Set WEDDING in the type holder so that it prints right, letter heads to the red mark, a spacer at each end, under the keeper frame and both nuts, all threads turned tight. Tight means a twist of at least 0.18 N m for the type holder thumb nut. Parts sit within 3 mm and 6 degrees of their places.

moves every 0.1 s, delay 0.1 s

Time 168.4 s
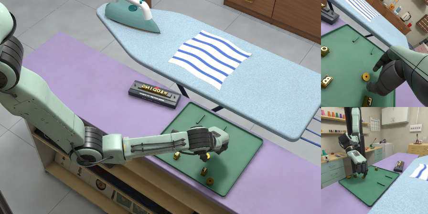C550 R543840486500600500561500579022t519527648i520585650m508552590r487549580e443780451

R496512503
R496511503
R497509502
R497506501
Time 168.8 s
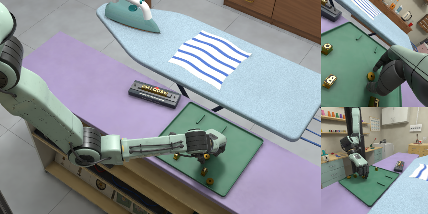C550 R541845488500600500561500579022t519527648i520585650m508552590r487549580e441781452

hold
hold
Rt500501500i500498500
Rt500505500i501494500
R500500500500499500500t500508500i501491500
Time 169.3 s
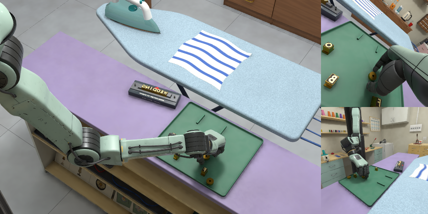C550 R541845488500600500562500579021t519529648i520585650m508552590r487549580e441781452

Rt500510500i501488500
Rt500510501i501491500
R500501500t500503500i501493499
Rm500500499
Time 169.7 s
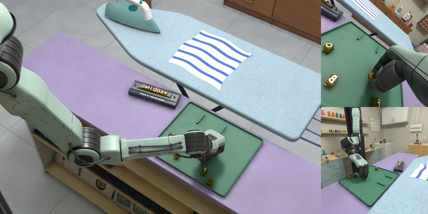C550 R541845488500600500561500579009t519536650i520577651m508552590r487549580e441781452

Rt501508497i502487496m500500497r500500497
Rt502515495i503482494m500499496r500500496
Rt502516495i503482494m500500496
Rt502518494i503481494m500500496r500500497
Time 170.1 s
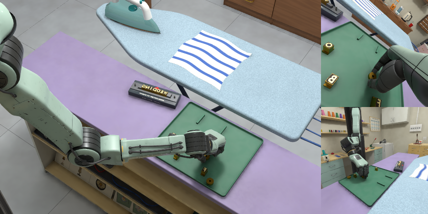C550 R541845488500600500561500579008t519536648i521575650m508552586r487549576e441781452

Rm500500496r500500497
Rt502517495m500500496r500500497
Rm500500496r500501497
Rm500500496r500501497
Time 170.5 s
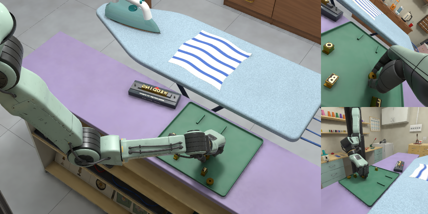C550 R541845488500600500561500579008t519537648i521575650m508552581r487549572e441781452

R500499500
R500489500m500501497r500501497
R500476501
R497470506501498498500
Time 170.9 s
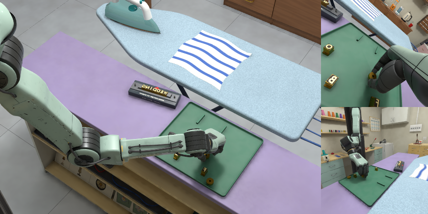C550 R541840488500600500561500579008t519537648i521575650m508553577r487550569e441781452

R493470514502495496500m500501499r500501498
R487476526503491494500
R483483536504488492500
R481486541505486490500
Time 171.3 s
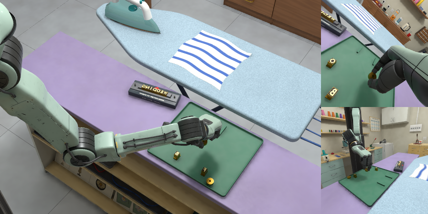C550 R536829499509599505550491586009t519537648i521575650m508554576r487551567e435783453

R480487543504486490500
R479488544503485492500
R479491546501485494500
R480494548499485497500
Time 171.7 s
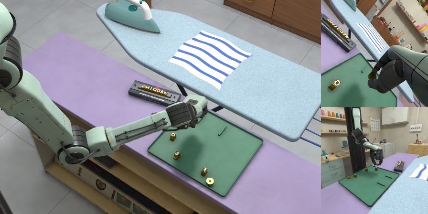C550 R528824519520597511528483595009t519537648i521575650m508554576r487551567e431784457

R481497549497484500500
R481501548495484504500
R482503546493485507500
R484504544493486508500
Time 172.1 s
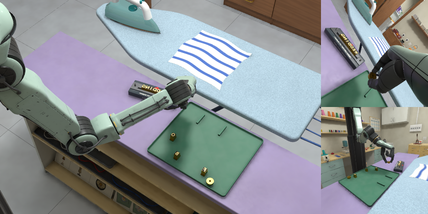C550 R519824540514599507505492600009t519537648i521575650m508554576r487551567e439780466

R485505541494487509500
R487508535495488508500
R490511527496491506500
R494516515498496504500
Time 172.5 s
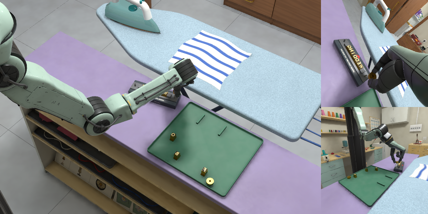C550 R513828555502600500488500599009t519537648i521575650m508554576r487551567e449772479

R498518504500499502500
R500512499t503517495
hold
hold
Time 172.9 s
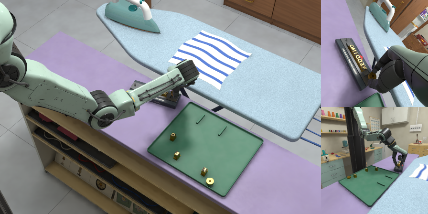C550 R512834557500600500487500599009t520537648i521575650m508554576r487551567e450771480

R500500500
hold
R500502500
R500503500500499500500
R500502500
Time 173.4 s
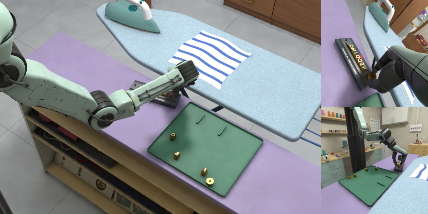C550 R512834557500600500487500599009t520537648i521575650m508554576r487551567e450771480

R500502500
R500503500
R500503500
R500504500
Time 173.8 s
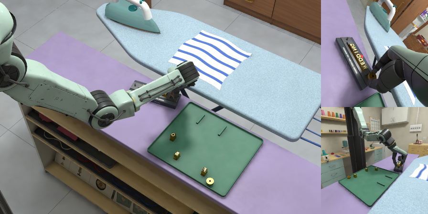C550 R513836557500600500486500599009t520537648i521575650m508554576r487551567e451770480

R500504500
R500504500
R500503500
R500502500
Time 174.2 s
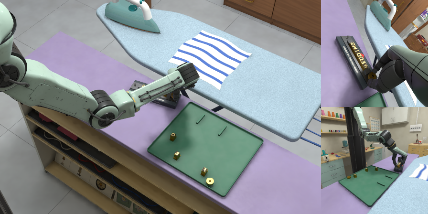C550 R513837557500600500486500599009t520537648i521575650m508554576r487551567e451770480

R500501500500502499500
R499501500500514499500
R499501500500526500500
R499501499500531500500
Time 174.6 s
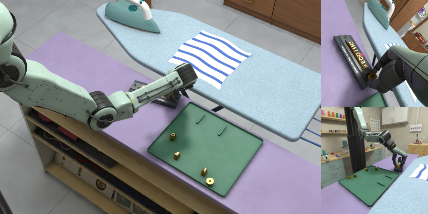C550 R513838557500600500501500600009t519536648i521575650m508554576r487551567e445774478

R500501500500531500500
R500501500500529500500
R500501500500528499500
R499501500500528499500
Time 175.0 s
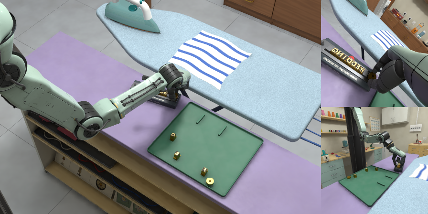C550 R513838557500600500545500590009t519536648i521574650m508554576r487551567e435780474

R499501500500528499500
R500501500500527500500
R500501500499527500500
R500500500499523499500
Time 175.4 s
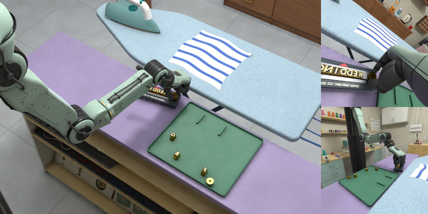C550 R513838557500600501577500564009t519536648i521574650m508554576r487551567e430781475

R500500501500513499500
hold
Rt505518495i503483495
hold
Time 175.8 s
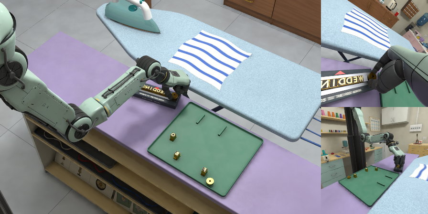C550 R513838557501600501587499550009t519536648i521574650m508554576r487551567e429781475

Rt503511497i502490497
Rt500502499i500498499
Rt499500500i499500500
Rt499500500i499501500
Rt500499500
Ri500501500
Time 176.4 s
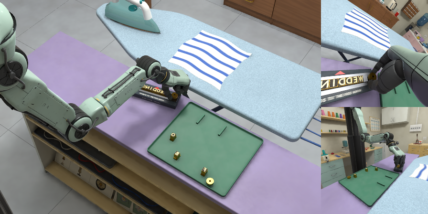C550 R513838557501600500587499550013t518533648i521576650m508554576r487551567e429781476

Rt501497500i500504500
Rt501492500i499509499m500501504r500498505
Rt501490500i499511499m500499508r500497507
R500500499t501489500i499512500m500499505r500498510
Ri499509500m500498508
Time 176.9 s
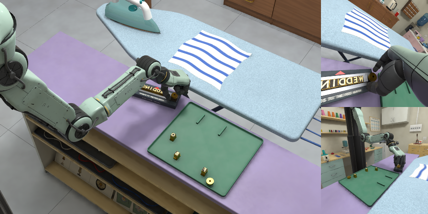C550 R513838557501600500587499550028t519524648i520588650m508553583r487548574e429781476

Ri500505500r500500505
Rm499500506
Rr500500502
R497500499499499500500
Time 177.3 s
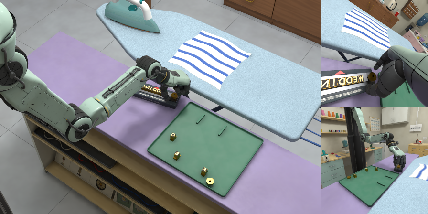C550 R513838557501600500587499550034t520520648i520593650m508553589r487548579e429781475

R492499495499495500500
R489499493500494500500
R491499494
R496499494500496500500
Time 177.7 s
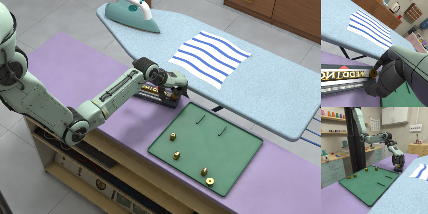C550 R509837554501600500584499555035t520519648i520593650m507553589r487549580e426783472

R501501490500491501500
R504501486500487501500
R502500484500485500500i500496500
R499500484500484500500i500494500
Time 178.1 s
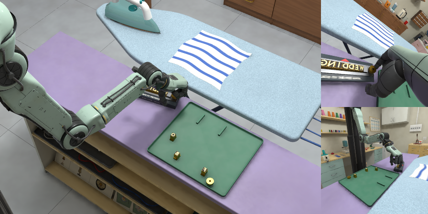C550 R510837550501600500572500569037t520519648i519597650m507553589r487549580e426784469

R496500486500484501500i500493500
R494500490500485501500i501492500
R492501494500484500500i502491500
R490501498500484500500i502492500
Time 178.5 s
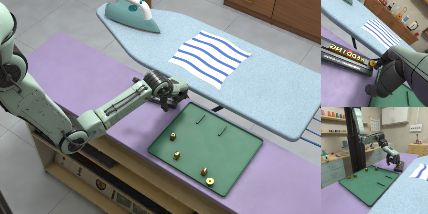C550 R509837544502600500555499584034t520519648i519593650m507553589r487549580e426784466

R489501502500484501500i502494500
R491499504499486501500i501499500
R495491500499492501500i500502500
R500487502i499504500
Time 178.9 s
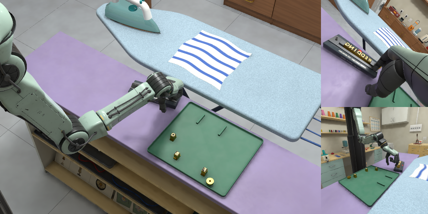C550 R505836545501600500538500592032t520520649i520588650m507553589r487549580e427784466

R508489515i499504500
R512495525i499503500
R507505522
R501512512
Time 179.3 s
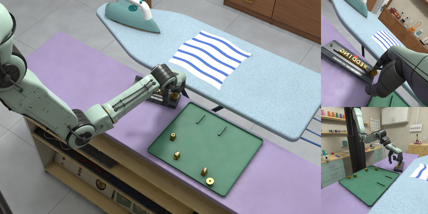C550 R508834553500600499538501593034t520520649i520592650m507553589r487549580e433781471

R500511501
R502507494
R508504493
R513502493
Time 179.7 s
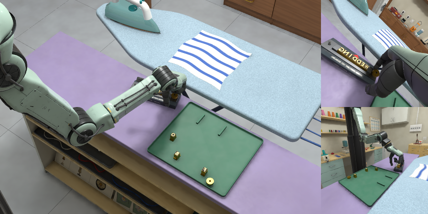C550 R510837552500600500538500593036t520520649i520596650m507553589r487549580e434781471

R512501489
R506501485i500495500
R499500483i500494500
R493500485
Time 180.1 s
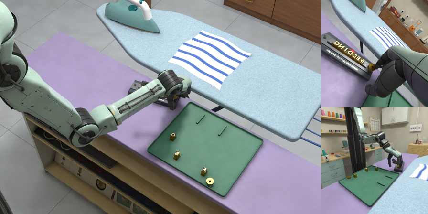C550 R513838547500600500538500592036t520520648i518597650m507553589r487549580e434781469

R488500490i502492499
R484500496
R482501502i502494499
R482498506i501498500
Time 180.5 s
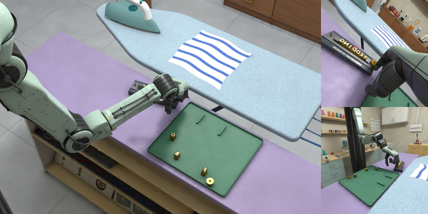C550 R508837544500600500539500592031t520519648i520587649m507553589r487549580e429783466

R487491503i501502501
R497487503i500504501
R509489515i499504501
R513495524
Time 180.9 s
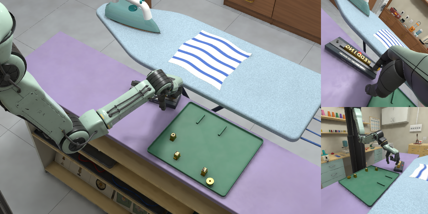C550 R506833548500600500538500592033t520520649i520591650m507553589r487549580e430783468

R507505521
R501512512
R499511502
R502507495
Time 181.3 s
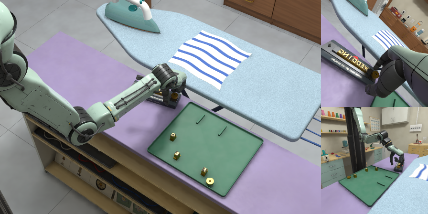C550 R508837554500600499538501593034t520520649i520592650m507553589r487549580e433781472

R509504493
R513502493
R512501489
R506501485i500495499
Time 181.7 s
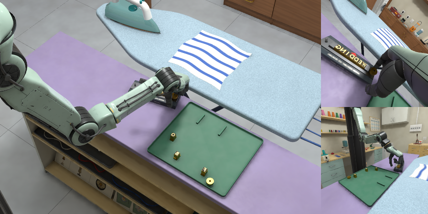C550 R513838551500600500538500593036t520520649i519596650m507553589r487549580e435780471

R499500483
R493500485i501494499
R487500489i501493499
R484501495i502492499
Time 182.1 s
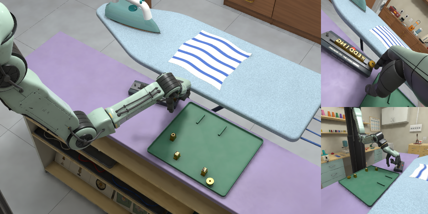C550 R512837544501600500539500592035t520519648i519594649m507553589r487549580e432782467

R482501502
R481498506i501497500
R487491502i501502501
R497488503i500503501
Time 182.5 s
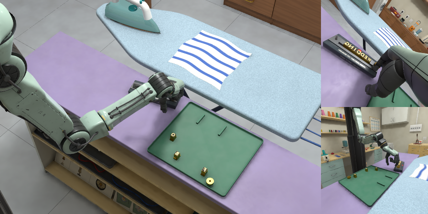C550 R505836545501600500538500592032t520520648i520588649m507553589r487549580e427784466

R508489515i499504501
R512495524
R508505521
R501511513
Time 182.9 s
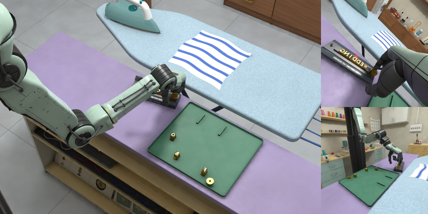C550 R508834553500600499538501592034t520520649i520592650m507553589r487549580e433781471

hold
R499501500
R500500499
hold
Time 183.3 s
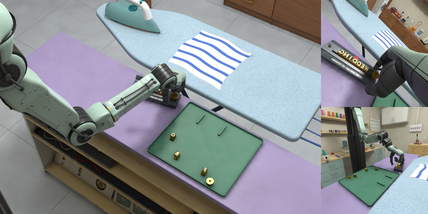C550 R508836554500600500538500592034t520520649i520592650m507553589r487549580e433781472

R501502499
R501505497
R504506495501500500500
R509504495
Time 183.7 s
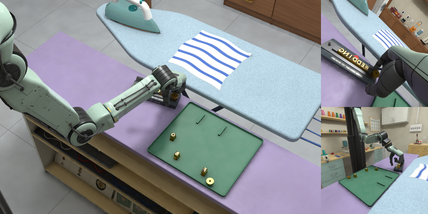C550 R509838553500600500538500592035t520520649i519594650m507553589r487549580e433781471

R513501493
R512500489
R506500486i500496500
R499500485i500495500
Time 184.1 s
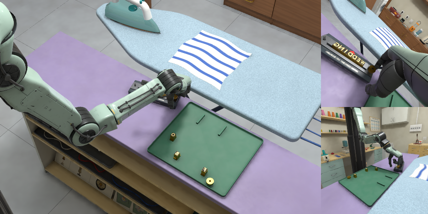C550 R513838549500600501538499592035t520520648i519595650m507553589r487549580e435781470

R494500486
R488500489i501493499
R484500495
R482501501i502494499
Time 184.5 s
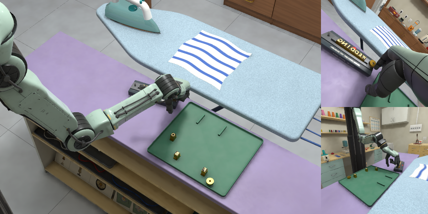C550 R511838544501600501539499592034t520519648i519592649m507553589r487549580e431783467

R482498505
R487491504i501501501
R496487505i500503501
R508489516i499503501
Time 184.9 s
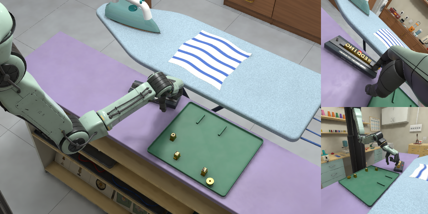C550 R505834546501600501538499592033t520520649i520590650m507553589r487549580e428784466

R513495524i499503500
R508505521
R501512512
R499511502
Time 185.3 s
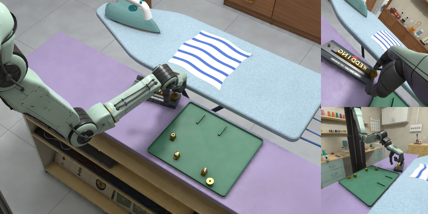C550 R509836554500600500538500593034t520520649i520593650m507553589r487549580e433781472

R502507495
R508504493
R513501493
R512501490
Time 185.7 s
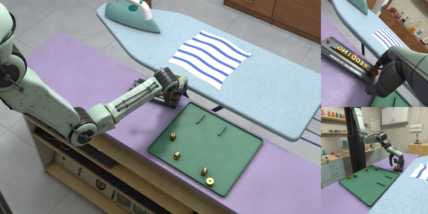C550 R512838552500600501538499593036t520520649i520596650m507553589r487549580e435780471

R506501486i500496500
R499499484i500496500
R494499485i500495500
R488500489i501493500
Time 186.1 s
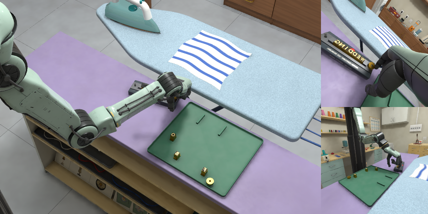C550 R513838546501600501538499592036t520519648i518596650m507553589r487549580e433782468

R484501495i502492500
R482501501
R482498505
R487491504
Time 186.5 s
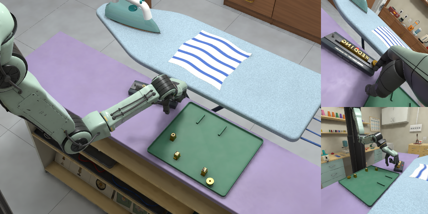C550 R507837545500600501539499592032t520519648i520588650m507553589r487549580e428784466

R496487505i500503500
R508490515i500504500
R513496524i499504500
R508505521
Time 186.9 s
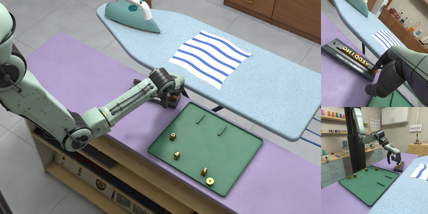C550 R508833551500600500538500592034t520520648i520592650m507553589r487549580e432782470

R501511512
R498511502
R502507495
R509504493
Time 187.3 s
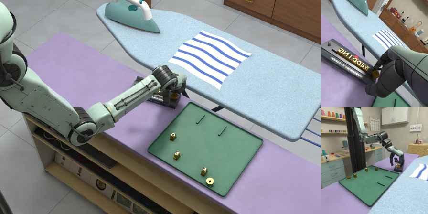C550 R509838553500600500538500593035t520520648i520594650m507553589r487549580e433781471

R513501493
R512501489i500496500
R506501486
R499499485i500495499
